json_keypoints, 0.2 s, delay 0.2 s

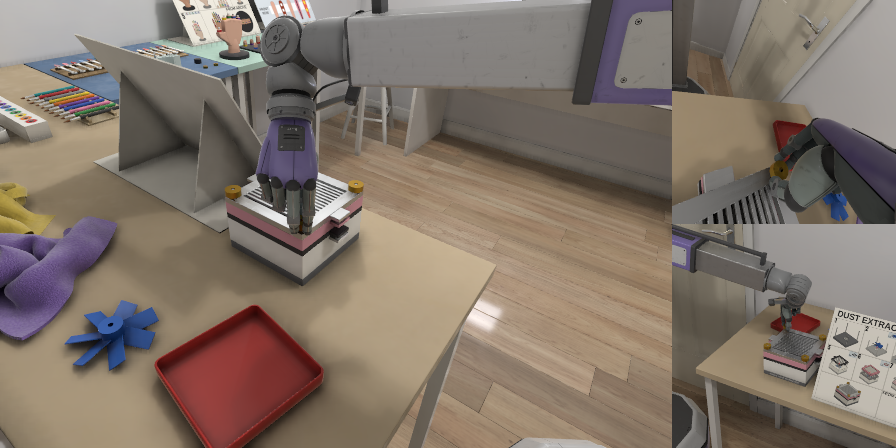R 669 125 880, 1 0 -100, -56 83 -1, 17, tips 15 30 122, 23 63 123, 5 61 123, -8 28 64, -17 31 56. Base. Camera 392 516 1216, 40 -71 -58, -85 -52 5
{"arm": {"points": [667.6, 125.0, 999.5, 679.0, 109.7, 879.6, 658.3, 140.0, 879.4], "thumb": [15.0, 30.5, 121.7], "index": [23.3, 63.2, 122.7], "middle": [5.2, 61.2, 123.1], "ring": [-7.8, 28.4, 63.7], "little": [-17.2, 31.2, 56.3]}, "base": [0.0, 0.0, 0.000]}

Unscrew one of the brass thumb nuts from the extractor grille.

{"arm": {"points": [668.8, 125.4, 999.4, 678.4, 119.2, 879.5, 659.6, 130.4, 879.4], "thumb": [14.0, 49.4, 114.7], "index": [22.5, 52.5, 119.8], "middle": [5.7, 50.8, 118.8], "ring": [-8.0, 28.5, 62.3], "little": [-16.7, 31.2, 57.0]}, "base": [0.1, 0.0, 0.000]}
